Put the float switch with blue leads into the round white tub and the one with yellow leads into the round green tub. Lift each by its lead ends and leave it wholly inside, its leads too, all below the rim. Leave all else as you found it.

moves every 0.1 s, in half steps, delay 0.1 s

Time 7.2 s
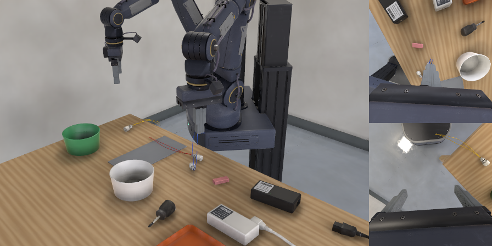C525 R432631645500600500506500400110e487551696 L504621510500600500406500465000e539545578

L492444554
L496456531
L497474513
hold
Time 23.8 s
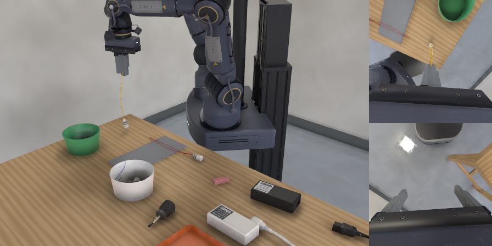C525 R431631675500600500506500400110e495548712 L446611598499600501409499542000e518550567

hold
hold
hold
hold
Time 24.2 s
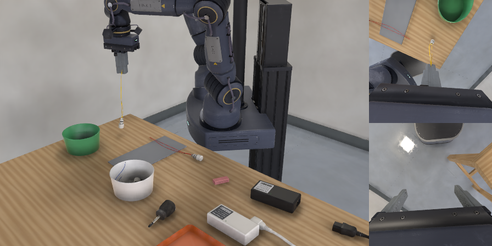C525 R431631675500600500506500400110e495548712 L445610597500600501409500542000e518550567

L502498504
hold
hold
hold
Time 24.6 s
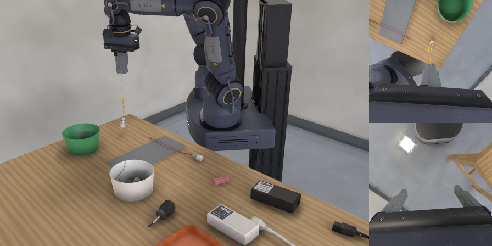C525 R431631675500600500506500400110e495548712 L445610598500600500409500542000e517550567

hold
hold
hold
hold
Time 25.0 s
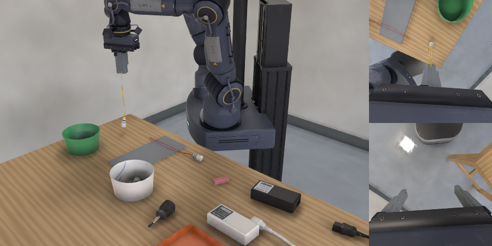C525 R431631675500600500506500400110e495548712 L445610598500600500409500542000e517550567

hold
hold
hold
hold
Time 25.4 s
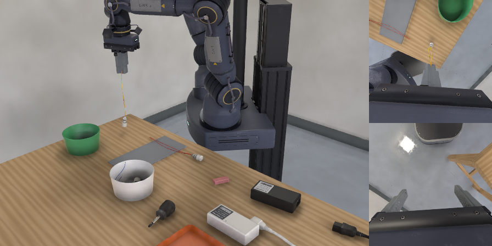C525 R431631675500600500506500400110e495548712 L445610598500600500409500542000e517550567

hold
hold
hold
hold
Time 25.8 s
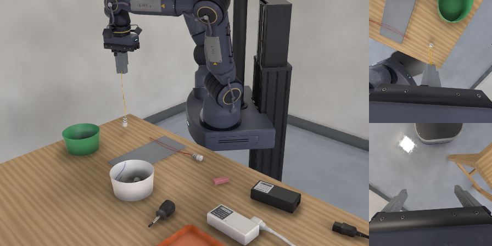C525 R431631675500600500506500400110e495548712 L445610598500600500409500542000e517550567

hold
L500494500504494498500
L499488498507490496500
L495476496509486495500
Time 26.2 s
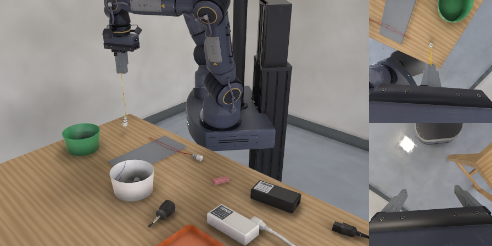C525 R431631675500600500506500400110e495548712 L445609598500600501409500541000e517550567

L492464493510486497500
L485452488512484496500
L478446480513482495500
L468448469513482495500
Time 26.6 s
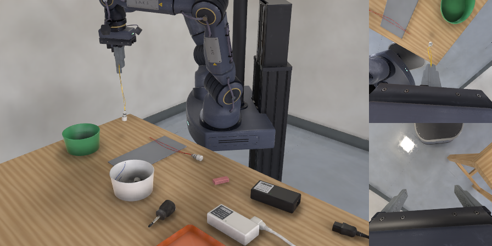C525 R431631675500600500506500400110e495548712 L443602596502600509405499531000e516551566

L460458462513482495500
L451470453514480497500
L445484445514480497500
L440494441513482498500
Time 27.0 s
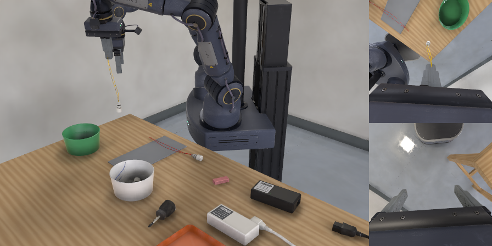C525 R431631675500600500506500400110e495548712 L434593588503598520402500517000e507554563

L438498440513482498500
L442500444513482500500
L449500448513482500500
L458500457512482501500
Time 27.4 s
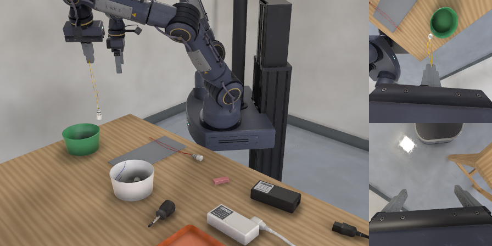C525 R431631675500600500506500400110e495548712 L421593575502595530400500504000e495561560

L465500466512484501500
L476498474510486502500
L481498480508488503500
hold
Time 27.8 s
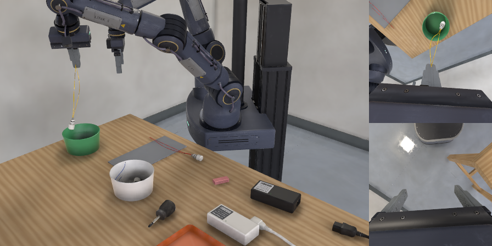C525 R431631675500600500506500400110e495548712 L413593567497592538400500492000e486568559

L499498498502498499500
hold
hold
hold
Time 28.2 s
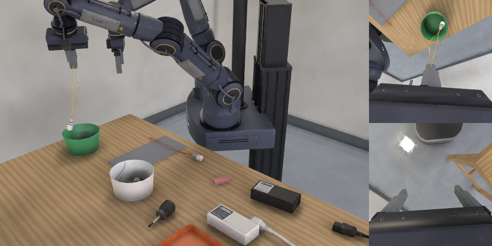C525 R431631675500600500506500400110e495548712 L412593565496591540401501489000e484570559

hold
hold
L504496503
hold
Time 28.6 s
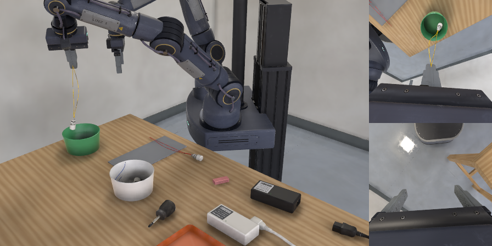C525 R431631675500600500506500400110e495548712 L412593565496591540401501489000e485570559

hold
hold
hold
hold
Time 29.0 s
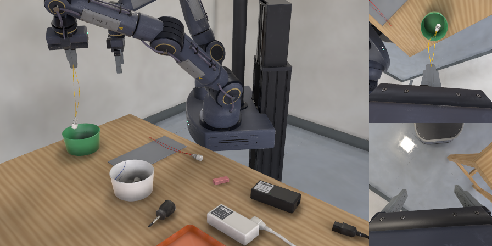C525 R431631675500600500506500400110e495548712 L412592566496591540401500489000e485569559

hold
hold
L492514488510500502500
L481532476520500503500
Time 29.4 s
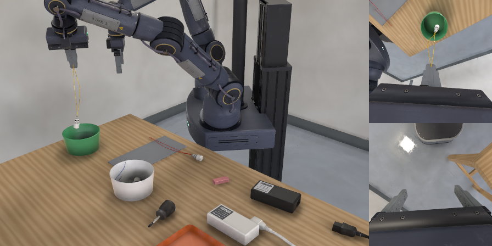C525 R431631675500600500506500400110e495548712 L412592566496591540401500489000e485569559

L478546471524500503500
L484550477524500503500
L493552486524500503500
L504556494522500504500
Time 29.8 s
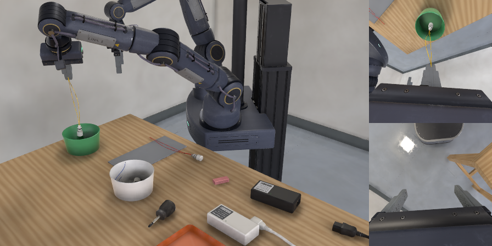C525 R431631675500600500506500400110e495548712 L408601560494584554401500489000e481577553

L508562498520500503500e530524453
L512562501514500502500e526524460
L510568497510500502500
L508570494507500501500
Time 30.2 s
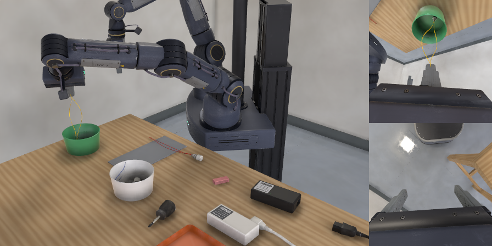C525 R431631674500600500506500400110e495548712 L409614559493575566401500489000e487582544

L507568492502500499500
L504566491496500500500
L504556494488500499500
L502548499483500497500
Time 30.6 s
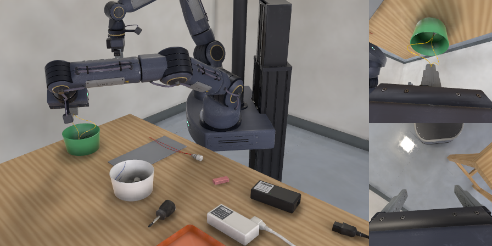C525 R431631674500600500506500400110e495548712 L410629557493574567401500489000e489586540

L500542504477500498500
L496538506472500498500
L498536505470500498500
L501538506467500497500
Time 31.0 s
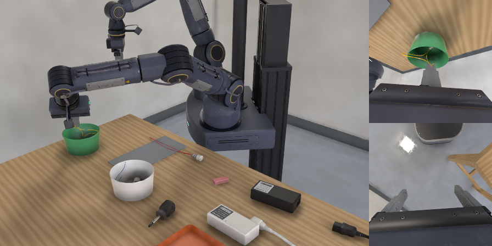C525 R431631674500600500506500400110e495548712 L409639557494583555401500490000e489584541

L505538504468500498500
L504540503470500498500
L504540500470500498500
L504540500471500497500
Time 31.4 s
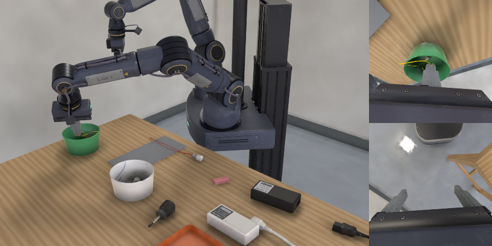C525 R431631675500600500506500400110e495548712 L409648558496594535401500490000e489579545

L504536500470498498500
L504530498467500497500
L502520499468500498500
L502512499472500498513
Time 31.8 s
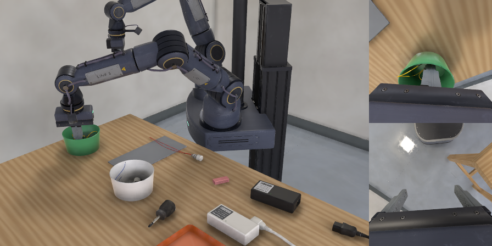C525 R431631675500600500506500400110e495548712 L410656557498599513401500490000e486576549

L503504501483500497500
hold
hold
hold
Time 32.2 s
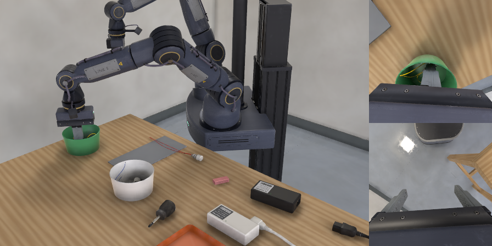C525 R431631675500600500506500400110e495548712 L410658557500600500401500490000e484575553

hold
hold
hold
hold
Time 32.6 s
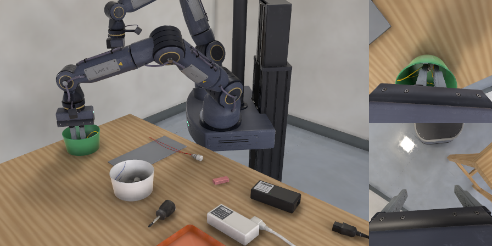C525 R431631675500600500506500400110e495548712 L410658557500600500401500490013e484575553

hold
L501500502
hold
hold
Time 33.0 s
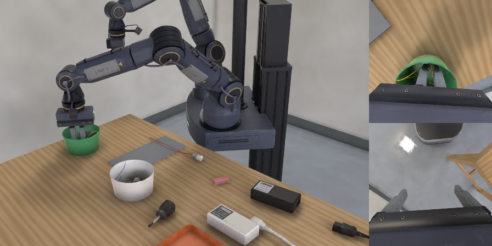C525 R431631675500600500506500400110e495548712 L410658557500600500401500490013e484575553

L503498501
hold
hold
hold
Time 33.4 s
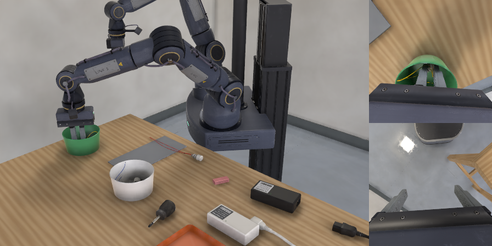C525 R431631675500600500506500400110e495548712 L410658557500600500401500490013e484575553

L503476501
L502450499
L508422494498494501500
L518408482500490500500
